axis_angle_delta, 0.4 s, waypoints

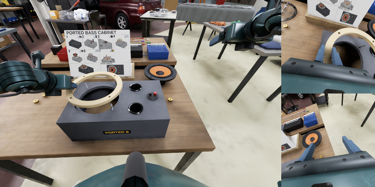R 552 -345 378, 82 -12 -56, -15 -99 -1, 90. L 501 281 229, 71 -2 -70, 0 -100 2, 23. Base. Head -2 43. Camera 113 -3 533, 74 -3 -68, -4 -100 0

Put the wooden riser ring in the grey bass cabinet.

right position: 0.0 0.0 0.0
left position: -0.2 0.0 -0.6; rotation: -0.18 0.06 0.98 0.6; gripper: 1.0
base: 0.0 0.0 0.0
